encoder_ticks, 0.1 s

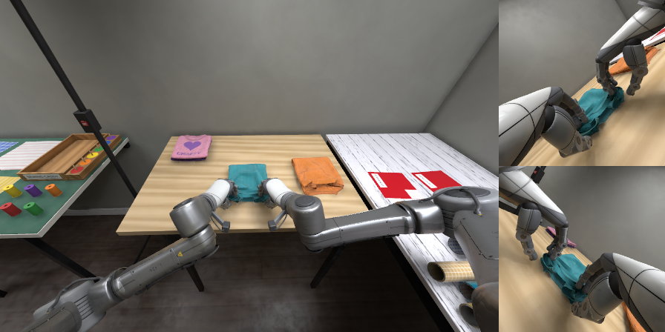R joints 55 54 -90 128 -12 -65 95, 569 -73 39, 40 16 -90, 84 34 43, 25, tips 15 30 134, 25 71 135, 6 71 135, -12 72 132. L joints 23 30 -50 127 -6 -69 49, 569 52 41, 40 -16 -90, -84 34 -43, 25, tips 15 -30 134, 25 -71 135, 7 -71 135, -11 -72 131. Torso joints 633. Base. Camera 140 -3 561, 76 -2 -65, -3 -100 0
2673,2659,1027,3505,1914,1313,3133,25,15,30,134,25,71,135,6,71,135,-12,72,132,2311,2394,1475,3497,1976,1266,2608,25,15,-30,134,25,-71,135,7,-71,135,-11,-72,131,633,0,0,2048

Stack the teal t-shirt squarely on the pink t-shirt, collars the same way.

2689,2663,1025,3531,1957,1291,3119,27,15,29,134,25,72,135,6,72,135,-12,73,132,2324,2395,1475,3520,2009,1217,2605,27,15,-29,134,25,-72,135,7,-73,135,-11,-73,131,633,0,0,2048
